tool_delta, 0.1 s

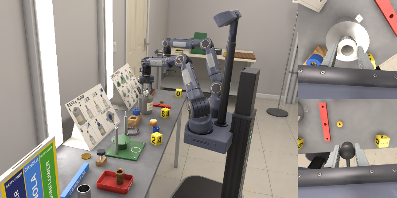R 154 619 2288, 0 100 0, 24 0 97, 31. L 0 722 2058, 1 100 0, 92 -1 40, 43. Base. Camera 1667, 1 35 94, 100 -3 0

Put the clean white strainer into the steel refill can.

R500500500500500500469 L500500501500500500513 B500500500
